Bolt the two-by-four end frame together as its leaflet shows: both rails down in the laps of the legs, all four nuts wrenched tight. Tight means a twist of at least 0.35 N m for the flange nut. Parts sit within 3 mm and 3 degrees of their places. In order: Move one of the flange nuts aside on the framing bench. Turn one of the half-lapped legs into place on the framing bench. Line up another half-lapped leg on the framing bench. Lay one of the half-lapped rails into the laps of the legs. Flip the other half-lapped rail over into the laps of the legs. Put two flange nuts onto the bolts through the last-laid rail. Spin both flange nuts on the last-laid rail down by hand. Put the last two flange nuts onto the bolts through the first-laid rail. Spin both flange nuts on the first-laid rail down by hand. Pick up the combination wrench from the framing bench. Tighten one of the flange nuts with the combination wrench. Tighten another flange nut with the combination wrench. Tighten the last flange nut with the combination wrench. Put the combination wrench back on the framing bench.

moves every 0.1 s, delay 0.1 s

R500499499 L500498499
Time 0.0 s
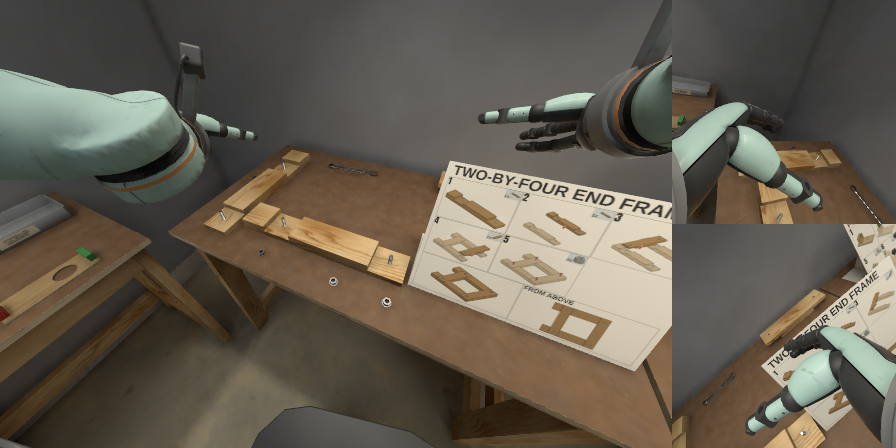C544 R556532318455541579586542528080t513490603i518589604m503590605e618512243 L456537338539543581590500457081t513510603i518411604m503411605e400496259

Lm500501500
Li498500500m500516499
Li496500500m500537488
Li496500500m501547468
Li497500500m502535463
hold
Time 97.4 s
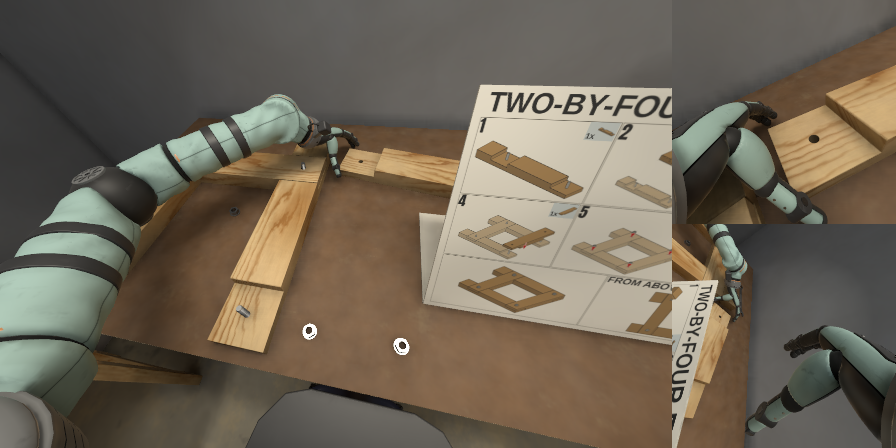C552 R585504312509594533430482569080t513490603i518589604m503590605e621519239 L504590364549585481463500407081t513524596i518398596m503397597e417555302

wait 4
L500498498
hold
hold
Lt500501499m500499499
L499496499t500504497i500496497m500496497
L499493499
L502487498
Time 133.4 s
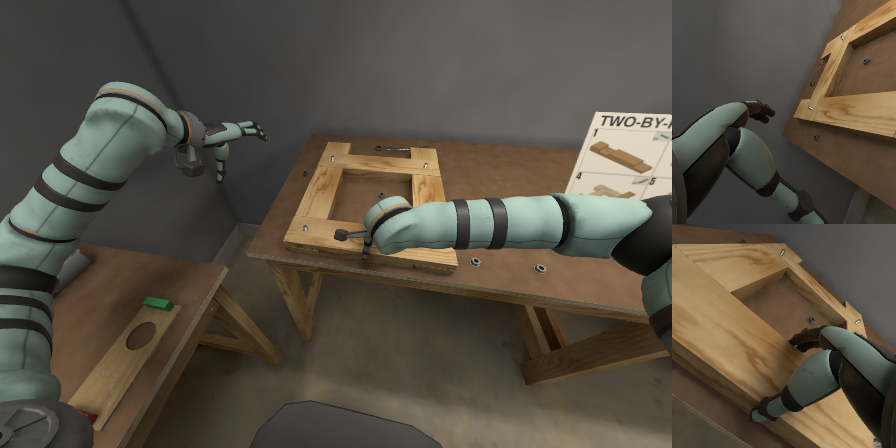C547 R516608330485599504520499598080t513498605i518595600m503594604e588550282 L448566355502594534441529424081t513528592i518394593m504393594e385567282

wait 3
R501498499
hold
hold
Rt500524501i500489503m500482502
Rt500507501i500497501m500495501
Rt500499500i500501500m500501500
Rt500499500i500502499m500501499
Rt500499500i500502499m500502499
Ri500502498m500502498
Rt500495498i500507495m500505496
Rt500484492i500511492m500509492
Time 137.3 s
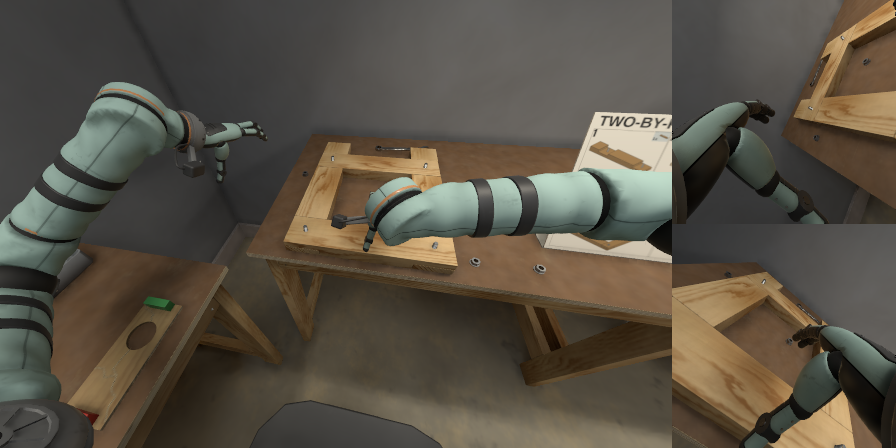C547 R516591330487597518521485597080t513474593i518605594m504606595e589540282 L448566356502594534441529425081t513528592i518394593m504393594e385567282

hold
R501498499501500500500
R501498499
hold
B500499500
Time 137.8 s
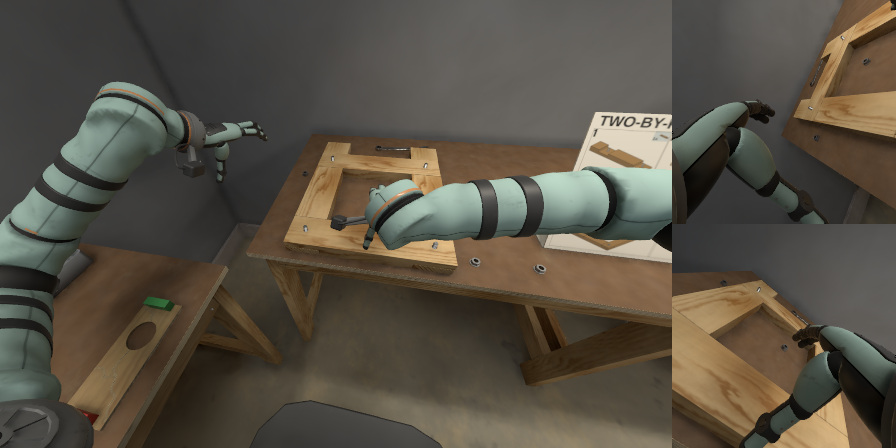C547 R516590330487597522521481596080t513474593i518605594m504606595e589540281 L448566356502594534441529425081t513528592i518394593m504393594e385567282

B497491500
B491478500
B487465501
B484456501
B483454501
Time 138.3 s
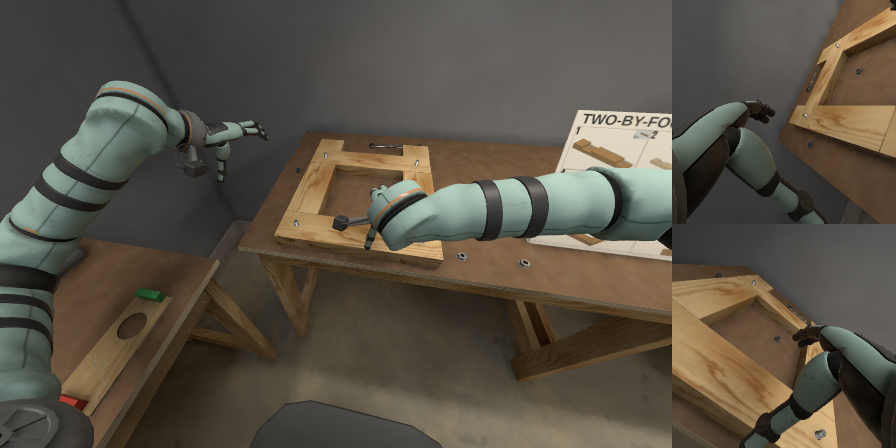C547 R518589329488597522521481596080t513474593i518605594m504606595e590540281 L450566355502594534441529425081t513528592i518394593m504393594e385567283

B485459500
B489470500
B495486500
hold
hold
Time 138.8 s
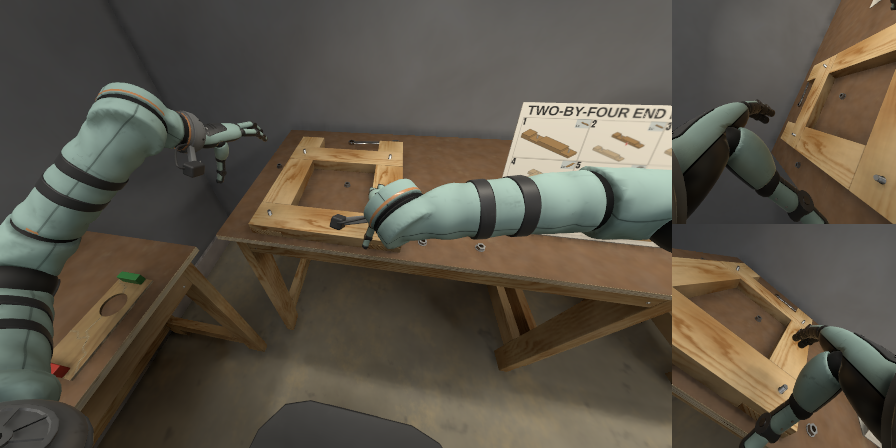C547 R515590331486597522521481596080t513474593i518605594m504606595e586540283 L447565356501594535441528425081t513528592i518394593m504393594e382568283

hold
hold
hold
hold
hold
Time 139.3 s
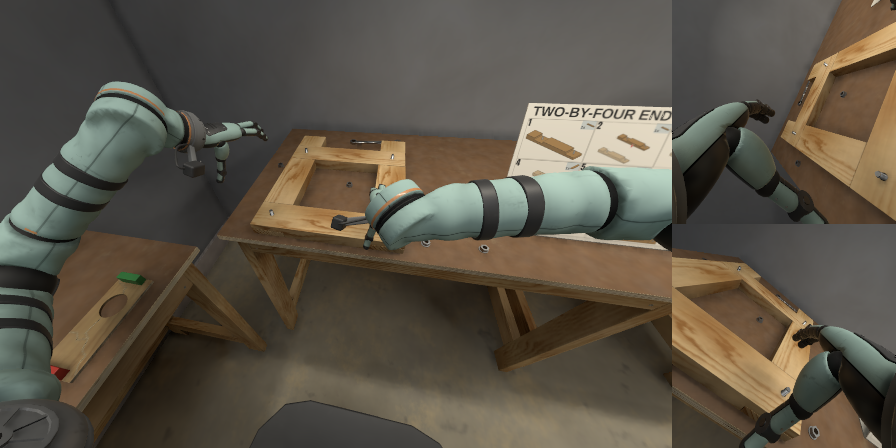C547 R516589330487597522521481596080t513474593i518605594m504606595e589540281 L448566355502594534441529425081t513528592i518394593m504393594e385567282

hold
hold
hold
Lt500499501i500501501m500503502
Lt500494505i498506506m500522505
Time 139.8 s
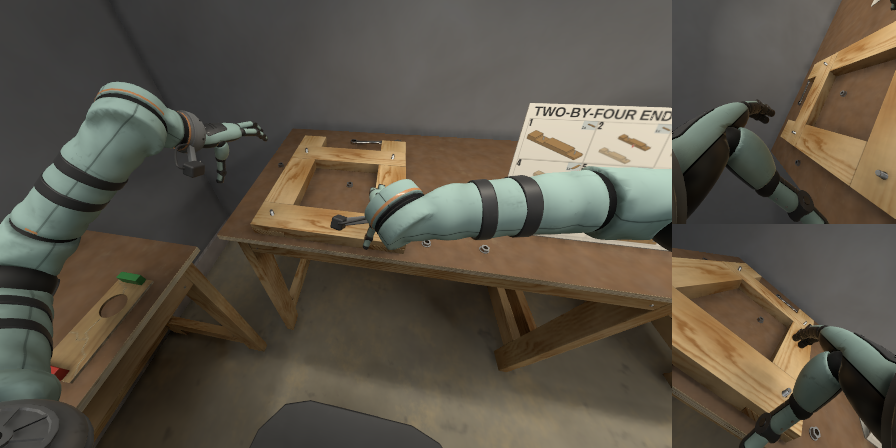C547 R516590330487597522521481596080t513474593i518605594m504606595e589540281 L448566356502594534441529424081t513528592i518394593m504393594e385567282

Lt501489508i496512509m500556493
Lt500485509i496515509m501562474
Lt502488507i497513506m502543467
hold
Lt499496501
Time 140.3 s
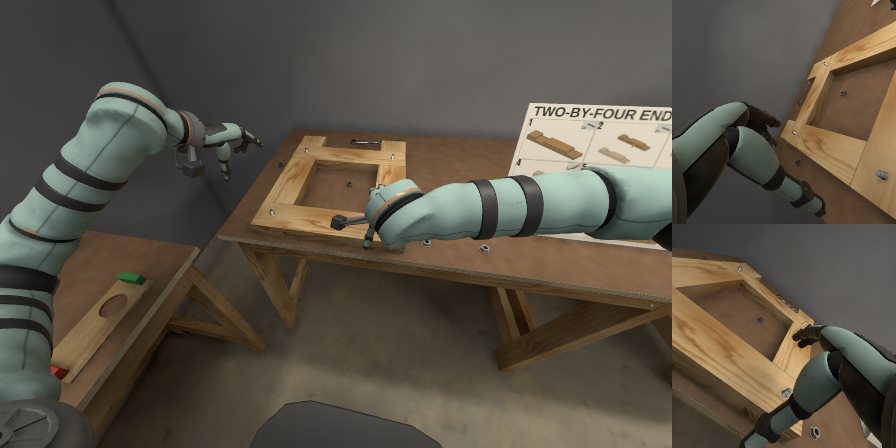C547 R516590330487597522521481596080t513474593i518605594m504606595e589540281 L448566356502594534441529424065t514513602i513410603m505460570e385567282

Lm500502495
hold
hold
hold
Rt500502503i499496503m499488503 Lm500500499
Rt501507506i497491507m499458500
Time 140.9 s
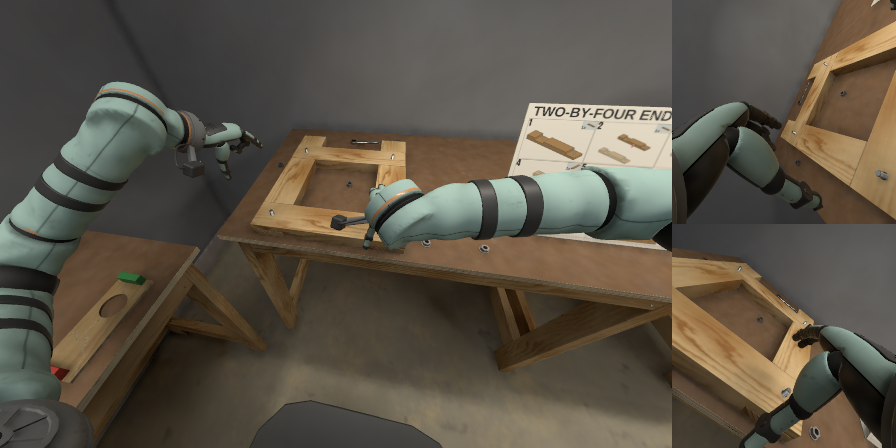C547 R516590330487597522521481596080t513474593i518605594m504606595e589540281 L448566356502594534441529425060t513510603i513411604m505463563e385567282

Rt501512508i496487509m501439481
Rt501513507i496487507m502448467
Rm503473472
Rt500505502
Rt499502501m500498494
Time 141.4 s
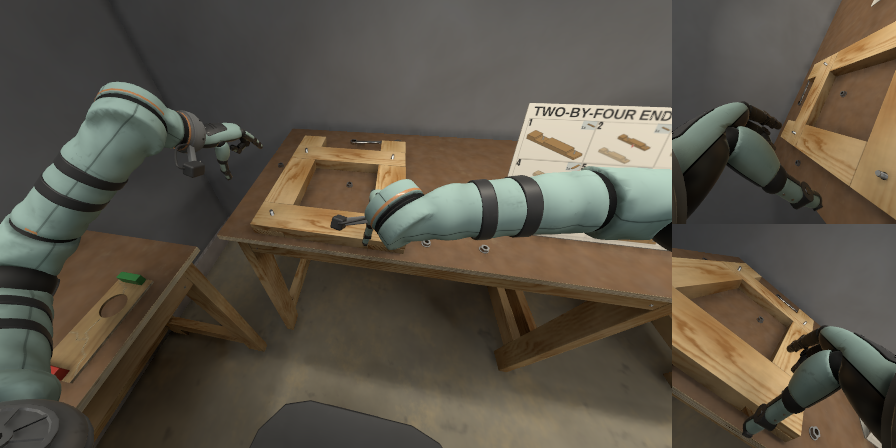C547 R516590330487597522521481596065t514487602i513590603m505540570e589540281 L448566356502594534441529425060t513510603i513411604m505463562e385567282

Rm500498495
Rm500499496
hold
hold
Le499496500
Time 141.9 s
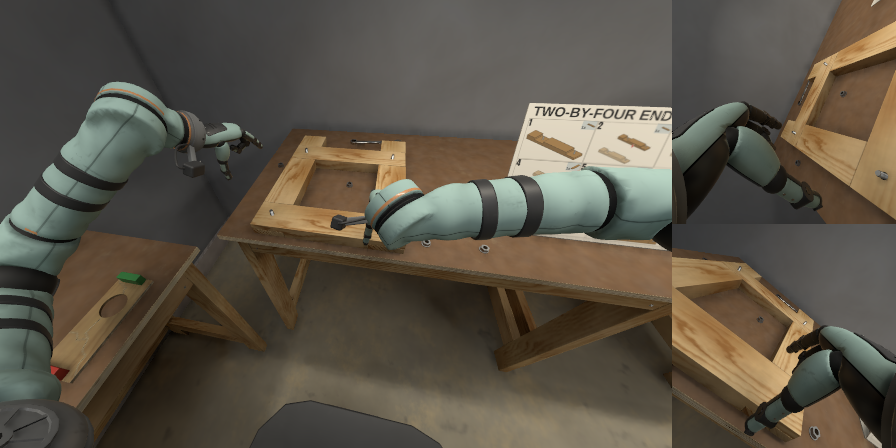C547 R516590330487597522521481596061t513489603i513589604m505537562e589540281 L448566356502594534441529425060t513510603i513411604m505463562e385567282

Le494486497
Le491477494
Le491473493
Le494478495
hold
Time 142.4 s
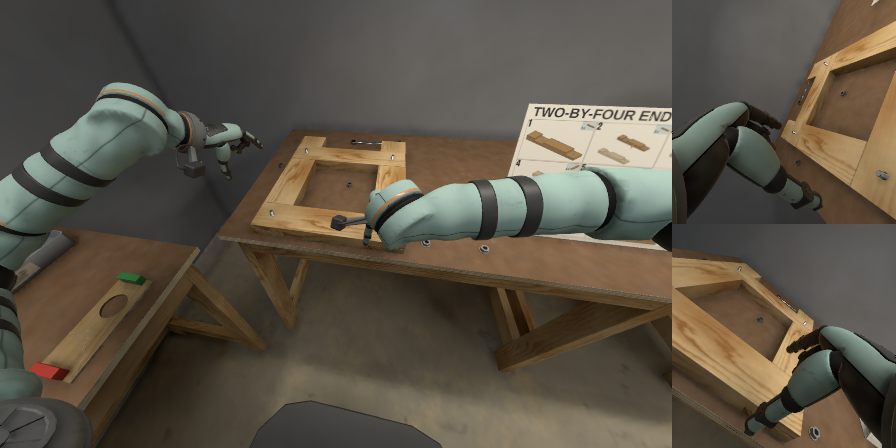C547 R516590330487597522521481596061t513489603i513589604m505537562e589540282 L448566356501594534441529424060t513510603i513411604m505463562e381558279

hold
hold
hold
R505497498501498499500t500502501i500493502 L506499497t500493502i500507502
R511495498502496498500t500508501i500488501 L512501496t500486502i500513502
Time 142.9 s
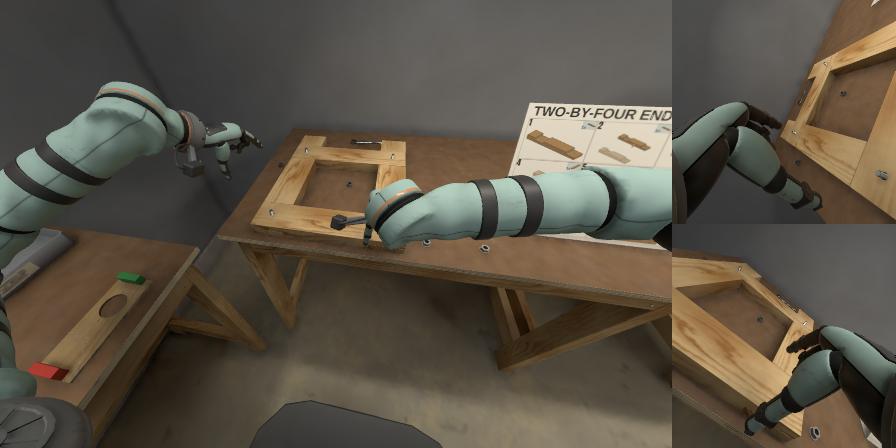C547 R516589330487597522521481596061t513489603i513589604m505537562e589540281 L449566356502594534441529424060t513510603i513411604m505463562e381555278

R521493498503492497500t500512501i500485501 L521504495499499499500t500483501i500515501
R529491498504488495500t500512501i500488500 L530506493498499498500i500512500
R538490498506485493500i500488500 L540509491499499497500t500490500i500510500
R545490498507483491500t500505499i500488500 L545511490499499496500t500493500i500511500
R548492497507482490500t500503498i500495500e542495460 L548511489499499495500t500494500i500504500
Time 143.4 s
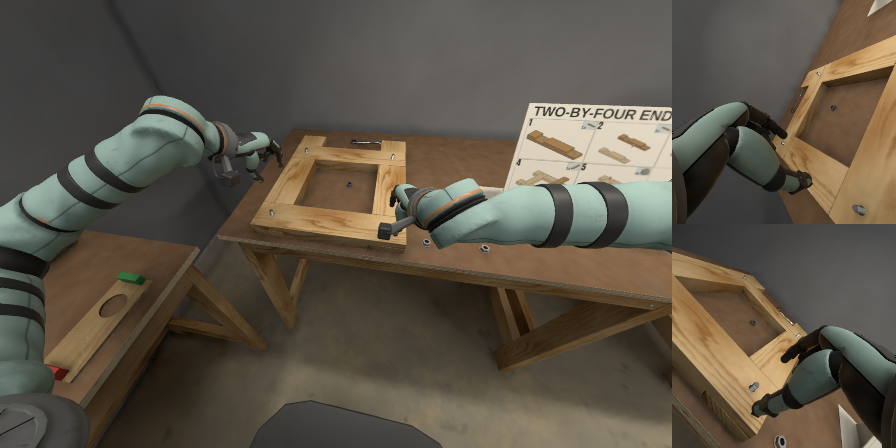C547 R532586330492596528498472596036t513504606i513568605m505537562e604539273 L464570352505594532444529423031t513491605i513431606m505463562e386559285

R549495497506481489500t500507499i500495500e538493457 L549511489500499495500i500505500
R549499498503481489500t500510500e531492458 L548512489500500495500t500497500
R549503498500481490500t500502500i500499500e524488460 L548512489500500494500t500497500
R549506499496480491500t500508499i501489498m500500499e516484467 L547511490500500495500i500504499
R548508499492480492500t500501500i500499500m500499500 L547512489499500496500t501489498i501512497m500500498
